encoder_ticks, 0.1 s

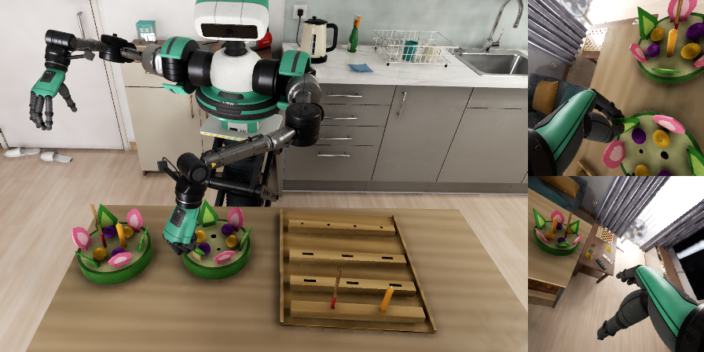R joints 101 107 -71 121 -88 75 -165, 392 -438 1092, 0 0 -100, 100 0 0, 96, tips 15 -12 123, 21 106 124, 4 106 125, -13 107 122, -28 104 102. L joints 98 18 -92 59 84 -75 19, 622 70 940, -31 18 -93, -86 36 35, 0, tips 16 -37 125, 24 -53 126, 6 -52 126, -10 -42 57, -22 -41 52. Torso joints 243. Base. Camera 1191 392 1630, -78 -19 -60, -26 96 3
3203,3265,1245,3423,1046,2902,174,96,15,-12,123,21,106,124,4,106,125,-13,107,122,-28,104,102,3163,2250,1006,2723,3004,1200,2260,0,16,-37,125,24,-53,126,6,-52,126,-10,-42,57,-22,-41,52,243,0,0,2048

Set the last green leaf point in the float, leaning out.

3203,3264,1245,3423,1045,2902,175,96,15,-12,123,21,106,124,4,106,125,-13,107,122,-28,104,102,3155,2248,1005,2719,3000,1207,2259,0,17,-45,122,23,-47,125,6,-48,124,-10,-42,57,-21,-41,52,243,0,0,2048
